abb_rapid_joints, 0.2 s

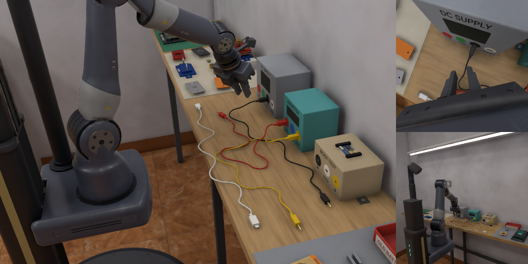R joints -17 22 99 15 36 -31, 501 175 80, 34 27 -90, 61 -79 0, 24. Torso joints 371. Base. Camera 167 -1000 674, 13 85 -51, 98 -20 -8
MoveAbsJ [-17.5,21.5,98.6,15.1,36.4,-30.8], vmax, fine, tool0;
g_MoveTo 23.8;
Set_torso [370.7];
Set_base [0.0,0.0,0.0];

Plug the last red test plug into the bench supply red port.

MoveAbsJ [-15.4,20.8,99.6,23.0,40.7,-51.2], vmax, fine, tool0;
g_MoveTo 28.2;
Set_base [0.1,-0.1,0.0];
